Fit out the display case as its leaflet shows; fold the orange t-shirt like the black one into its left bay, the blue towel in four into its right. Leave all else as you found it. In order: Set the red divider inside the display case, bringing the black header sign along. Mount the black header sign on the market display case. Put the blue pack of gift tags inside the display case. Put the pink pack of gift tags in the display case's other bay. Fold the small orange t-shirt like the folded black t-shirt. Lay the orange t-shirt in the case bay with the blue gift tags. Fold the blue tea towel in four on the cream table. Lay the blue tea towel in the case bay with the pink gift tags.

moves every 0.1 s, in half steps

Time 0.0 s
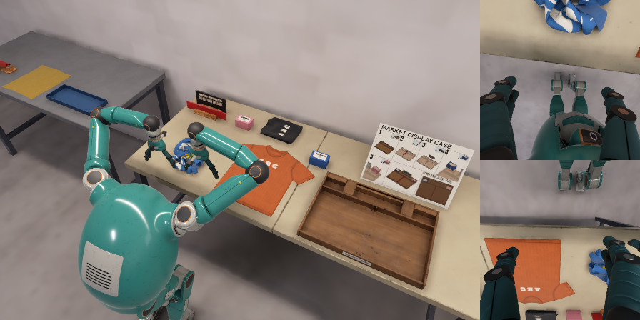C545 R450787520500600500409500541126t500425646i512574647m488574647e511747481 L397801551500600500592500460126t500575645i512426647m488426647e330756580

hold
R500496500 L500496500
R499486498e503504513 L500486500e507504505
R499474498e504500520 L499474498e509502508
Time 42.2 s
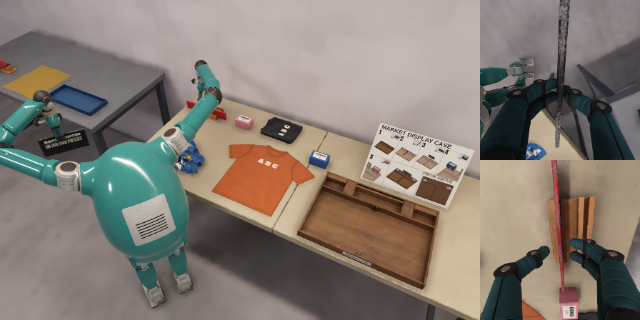C545 R439816693500600500548500587030t500476645i512522646m488522646e460758622 L270787580500600500453500588002t500509646i512490646m488490646e239752517

R500554498t500502500i500498500m500498500
R500554498t500507498i500494499m500494499e502510504
R500554500t500496501i500503501m500503501
R500550500
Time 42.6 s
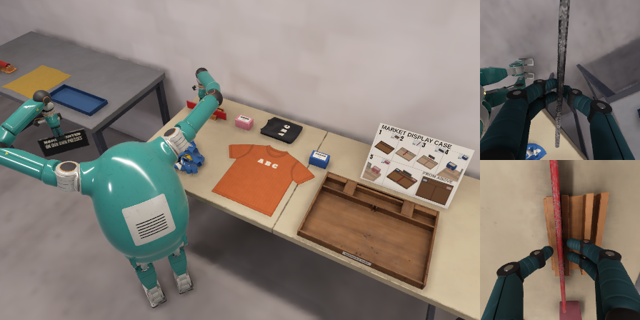C545 R439828693500600500548500587022t500480644i512519646m488519646e460761622 L270787580500600500453500588002t500509646i512490646m488490646e239751516

R500532500i500504501m500504501
hold
hold
hold
Rt500503500i500496500m500496500
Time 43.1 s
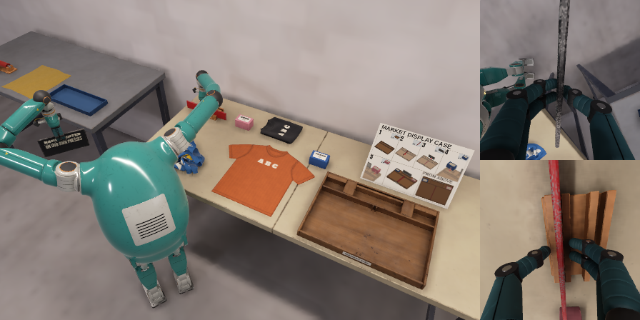C545 R439830693500600500548500587028t500477645i512522647m488522647e460763623 L270787580500600500453500588002t500509646i512490646m488490646e239751516

Rt500504500i500495500m500495500
Rt500504500i500495500m500495500
Rt500504500i500495500m500495500
Rt500504501i500499500m500500499
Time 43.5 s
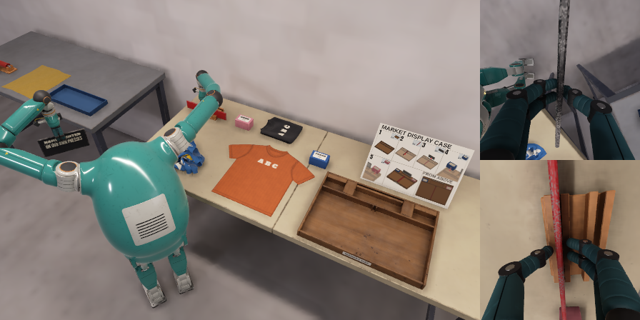C545 R439830693500600500548500587020t500481645i512518647m488518647e460763623 L270787580500600500453500588002t500509646i512490646m488490646e239751516

Rt500504501m500500499
Rt500505500i500501500m500501500
Rt500506500
Rt500505498i500496499m500498500
Rt500514493i500488495m500489496
Rt500523487i500480492m500482493
Rt500526485i500477490m500479491
hold
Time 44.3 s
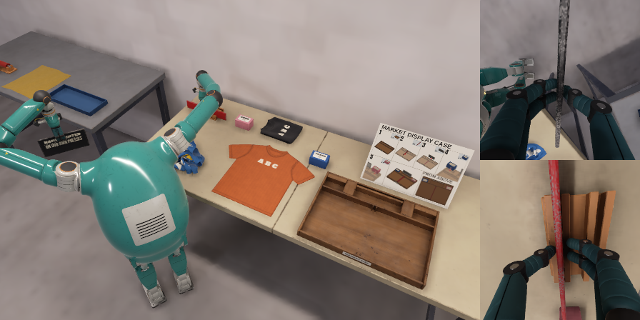C545 R439830693500600500548500587016t500485646i512518647m488518647e460763623 L270787580500600500453500588002t500509646i512490646m488490646e239751516

hold
Lt500478488i500520490
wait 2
R500484500
R500468500
R500458500m500488495
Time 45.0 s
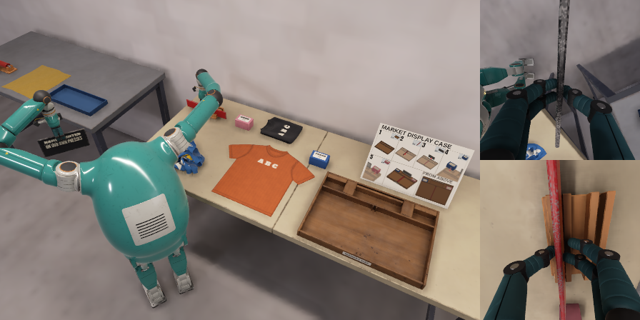C545 R439827693500600500548500587011t500487645i512520648m488510644e460762622 L270787580500600500453500588002t500509646i512490646m488490646e239751516

R500458500
R500456498
R498456496
R498458496
